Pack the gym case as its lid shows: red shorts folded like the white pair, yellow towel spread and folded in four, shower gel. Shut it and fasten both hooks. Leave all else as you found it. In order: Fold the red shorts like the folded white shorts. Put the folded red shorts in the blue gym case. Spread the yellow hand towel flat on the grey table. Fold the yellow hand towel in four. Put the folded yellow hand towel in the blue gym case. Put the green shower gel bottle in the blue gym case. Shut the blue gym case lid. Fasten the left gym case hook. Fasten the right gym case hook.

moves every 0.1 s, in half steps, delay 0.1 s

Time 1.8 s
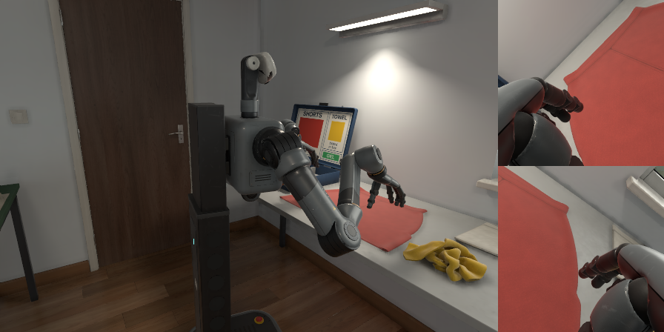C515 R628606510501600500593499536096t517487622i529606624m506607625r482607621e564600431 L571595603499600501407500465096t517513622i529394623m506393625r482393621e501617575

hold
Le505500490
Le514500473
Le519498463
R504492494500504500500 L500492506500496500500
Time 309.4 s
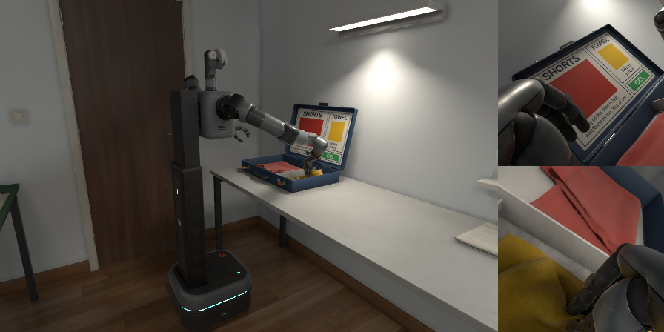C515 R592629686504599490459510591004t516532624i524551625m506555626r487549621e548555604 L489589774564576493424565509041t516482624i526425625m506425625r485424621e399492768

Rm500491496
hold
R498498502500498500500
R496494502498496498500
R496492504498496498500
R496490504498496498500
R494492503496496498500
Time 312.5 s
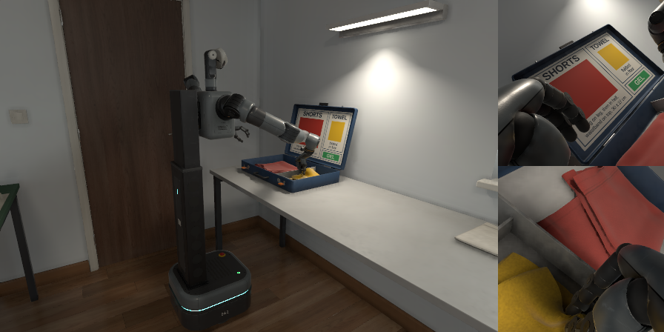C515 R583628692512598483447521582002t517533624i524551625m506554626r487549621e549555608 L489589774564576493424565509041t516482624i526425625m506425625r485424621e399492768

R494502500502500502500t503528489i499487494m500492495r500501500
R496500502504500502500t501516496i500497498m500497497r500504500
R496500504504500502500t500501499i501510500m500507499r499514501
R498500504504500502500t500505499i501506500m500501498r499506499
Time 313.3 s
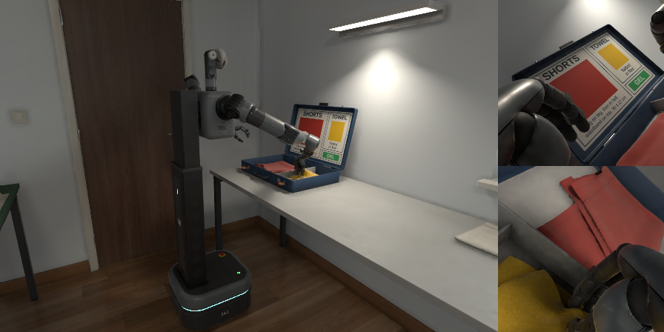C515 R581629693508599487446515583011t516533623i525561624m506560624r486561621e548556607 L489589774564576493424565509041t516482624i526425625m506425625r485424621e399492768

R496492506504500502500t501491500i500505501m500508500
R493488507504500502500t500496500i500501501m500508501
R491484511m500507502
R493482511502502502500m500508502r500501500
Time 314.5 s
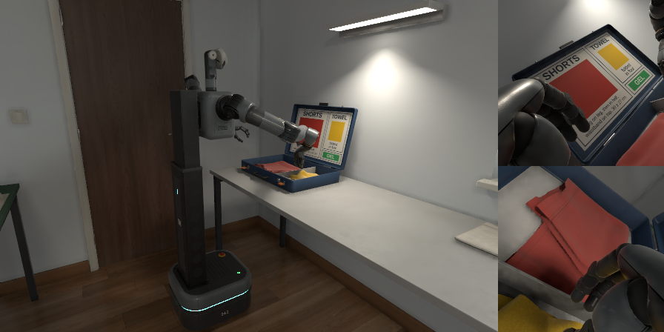C515 R579617694502600494464507593029t517524623i526569625m506570624r485570621e548552598 L488589774564576493424565509041t516482624i526425625m506425625r485424621e399492767

R501486484502534500500i500501500r500501500
R501486484504534500500t500499500i500501500m500501500r500502500
R499486484504534500500i500501500m500501500r500501500
R499486484502534500500t500498500m500502500r500501500
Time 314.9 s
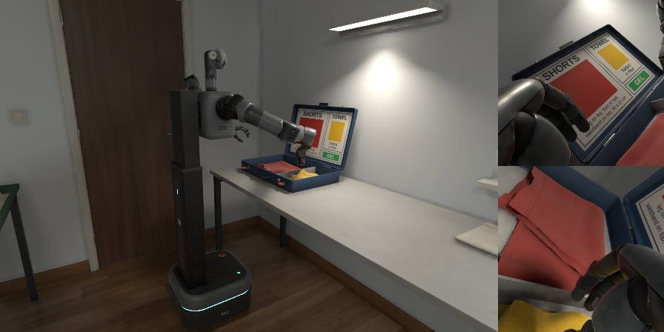C515 R579613691501600496489504599032t517523623i526571625m506571624r485571621e546551589 L489589774564576493424565509041t516482624i526425625m506425625r485424621e399492768

R499486484502532500500m500501500r500501500
R499486486504532500500t500498500i500501500m500501500
R501488484504532500500m500501500r500501500
R499488484502532498500i500502500r500501500
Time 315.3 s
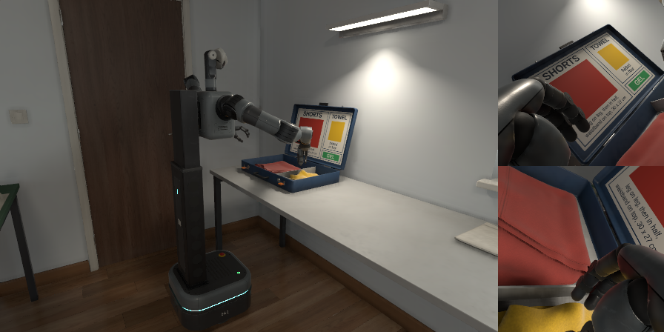C515 R579610688500600498514502599034t517521623i526572625m506572625r485573621e543550582 L489589774564576493424565509041t516482624i526425625m506425625r485424621e399492768

R499486484502534498500t500499500m500501500r500501500
R499486486504534498500t500498500m500501500r500502500
R501486484502534498500m500501500
R501486484502534500500i500501500m500502500
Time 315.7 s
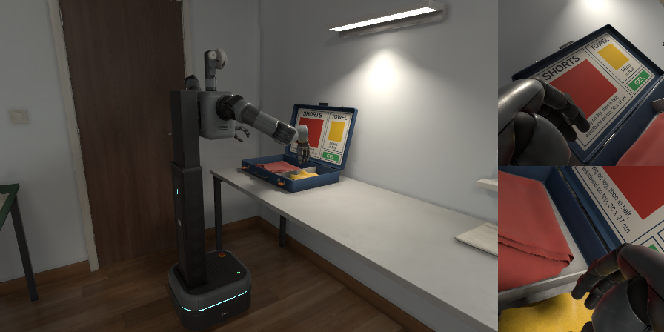C515 R579607684500600501539499592037t517520623i526574625m506573625r485574621e539551577 L489589774564576493424565509041t516482624i526425625m506425625r485424621e399492768

R499486486502532498500
R499488486502530498500m500501500
R501494490502520498500
hold
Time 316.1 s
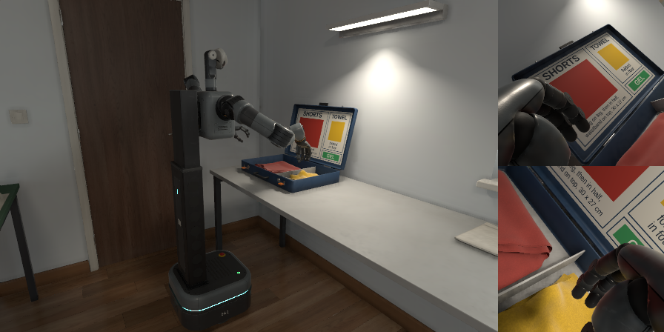C515 R579604681502600503562496579040t517519623i526575625m506575625r485575621e535554573 L489589774564576493424565509041t516482624i526425625m506425625r485424621e399492768

R500500500
hold
R500502502t500502500i500498500m500497500r500498500
R501512510498508502500t500506499i500496499m500498499
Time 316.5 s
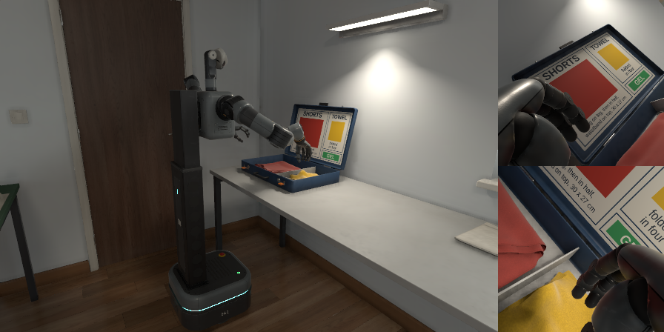C515 R579604681502600503563496578040t517519623i526575625m506575625r485575621e535554573 L489589774564576493424565509041t516482624i526425625m506425625r485424621e399492767

R504524520498514502500t500502500i500497500m500498500
R508530525498518502500t500503500i500497500m500499500r500497500
R508532525498518502500t501510498i499493499m500497500r500495500
R506530523498518500500t500503500i500496500m500496500
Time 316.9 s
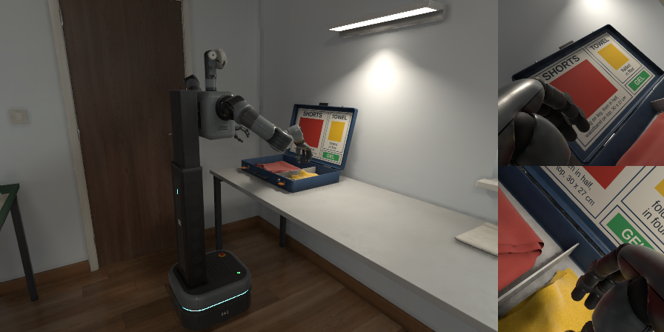C515 R580608684501600502569498572034t517522623i526571625m506573624r485573621e536559578 L489589774564576493424565509041t516482624i526425625m506425625r485424621e399492767

R506528523498518500500t500502500i500496500m500495500r500495500
R506530523498518500500t499500501m500496500
R506530525500518500500i500496500m500495500r500495500
R506530525500518502500t500502501m500495500e501520536
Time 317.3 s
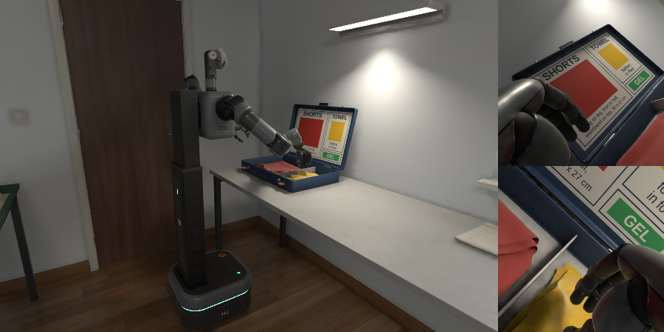C515 R582615689500600500578500562024t517526623i525566625m506568624r486567621e536566586 L489589774564576493424565509041t516482624i526425625m506425625r485424621e399492767

R506528523498518502500t500503500
R503526514t501507499i500496499
R498524506t501512497i499493498m500498499
R498518500t501508498i500496499m500499499r500501500
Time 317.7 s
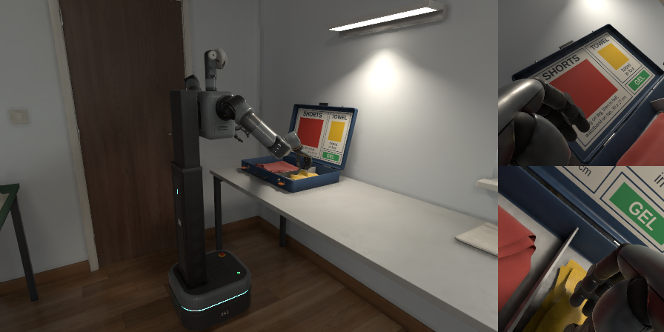C515 R583622694499600499585501552014t517532623i525562624m506563624r486563621e535571594 L489589775564576493424565509041t516482624i526425625m506425625r485424621e399492767

R498512500t500498500i500503500m500502500r500503500
R500508500t499488502i501510502m500506501r500505500
R500508500t499490502i501507501m500504501r500502500
R500508500t499489502i501509501m500507501r499506500
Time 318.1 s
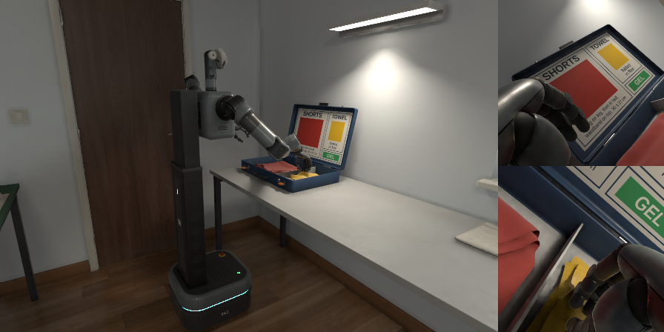C515 R583625694499600499585501553018t517531623i525565624m506566624r486567621e534571594 L489589774564576493424565509041t516482624i526425625m506425625r485424621e399492767

R500508500t500496500i500503500m500502500r500502500
R500508498t500493500i501507500m500507500r499507500
R500510498t500499500i500501500m500501500r500501500
R500510500t500494500i501506500m500506500r500505500
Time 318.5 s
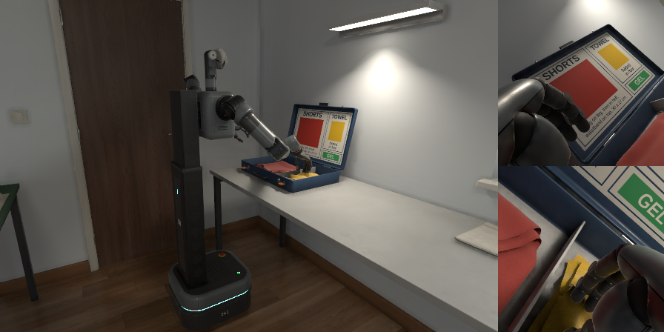C515 R583626694499600499585501553032t517523624i526571625m506571625r485572621e534572594 L489589774564576493424565509041t516482624i526425625m506425625r485424621e399492767

R500508500t500498500i500502500m500501500r500501500
R500508500t500493500i501507500m500507500r499507500
R500508500t500498500i500501500m500501500r500501500
R500506500t500493500i501507500m500506500r499506500
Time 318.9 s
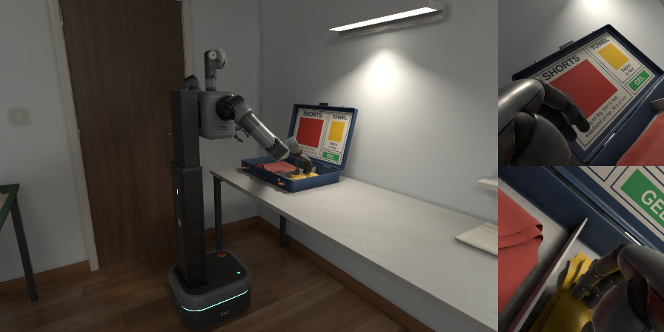C515 R583628694499600499585501553041t517518624i526575625m506576625r485576621e534573595 L489589774564576493424565509041t516482624i526425625m506425625r485424621e399492767

R500504500t500498500i500503500m500501500r500501500
R500504500t500493500i501510500m500507500r499507500
R500504500t500499500i500505500m500502500r500501500
R500504500t500493500i501510500m500507500r499506500
